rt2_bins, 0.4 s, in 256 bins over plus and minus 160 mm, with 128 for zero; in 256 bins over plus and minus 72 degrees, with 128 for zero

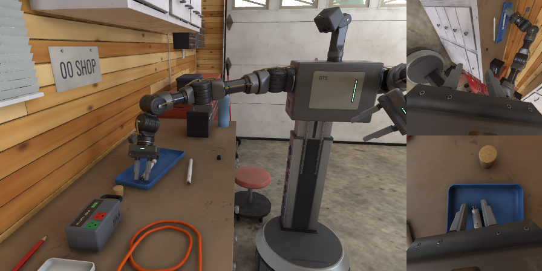R 523 -788 21, 50 0 -87, 0 -100 0, 30. L 597 -86 269, -39 -66 -64, -34 -55 76, 50. Camera 1323 -445 492, -93 -12 -34, -13 99 0

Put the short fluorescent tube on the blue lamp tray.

0 128 128 140 128 128 128 185 128 128 128 128 128 128 139
